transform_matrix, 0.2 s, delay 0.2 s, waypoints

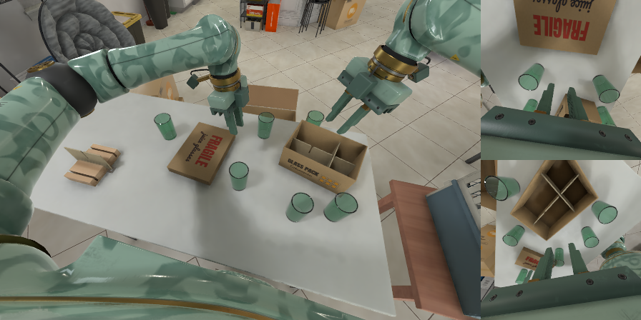R 503 -115 1031, -11 24 -96, -76 -65 -8, 30. L 502 125 958, -6 -18 -98, 98 -22 -2, 26. Base. Head 15 56. Camera 148 19 1330, 55 15 -83, 26 -97 0
right matrix: 0.644 -0.757 -0.112 0.503 -0.721 -0.649 0.244 -0.115 -0.257 -0.076 -0.963 1.031; gripper: 0.030
left matrix: 0.207 0.976 -0.063 0.502 0.959 -0.216 -0.182 0.125 -0.191 -0.022 -0.981 0.958; gripper: 0.026
base: 0.000 0.000 0.000
head: 0.262 0.970

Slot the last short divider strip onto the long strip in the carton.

right matrix: 0.353 -0.920 -0.170 0.500 -0.717 -0.383 0.583 -0.086 -0.601 -0.084 -0.795 1.072
left matrix: 0.159 0.986 -0.054 0.464 0.986 -0.161 -0.032 0.244 -0.040 -0.048 -0.998 0.953
